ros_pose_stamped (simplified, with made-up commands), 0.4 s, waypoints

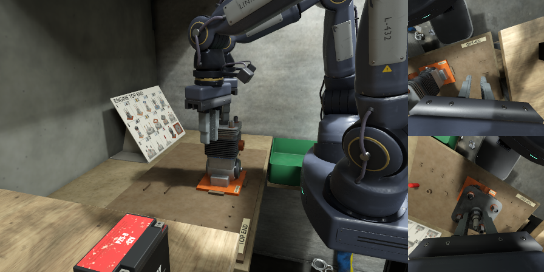R 429 -51 1043, 0 0 -100, -56 83 0, 31. L 406 189 1051, 0 0 -100, 37 93 0, 21. Base. Camera 242 742 1242, 29 -91 -31, -95 -30 -1
right_pose: {position: {x: 0.4289, y: -0.0511, z: 1.0431}, orientation: {x: 0.291, y: -0.957, z: 0.001, w: 0.001}}
right_gripper: {position: 0.0307}
left_pose: {position: {x: 0.4058, y: 0.1889, z: 1.0508}, orientation: {x: 0.186, y: 0.982, z: 0.002, w: 0.001}}
left_gripper: {position: 0.0210}
base: {forward: 0.0000, left: 0.0000, turn_left: 0.000}

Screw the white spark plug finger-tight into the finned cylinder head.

right_pose: {position: {x: 0.4287, y: -0.0513, z: 1.0436}, orientation: {x: 0.692, y: -0.722, z: 0.001, w: 0.001}}
left_pose: {position: {x: 0.4058, y: 0.1893, z: 1.0510}, orientation: {x: 0.189, y: 0.982, z: 0.000, w: 0.002}}
base: {forward: 0.0001, left: 0.0000, turn_left: 0.000}
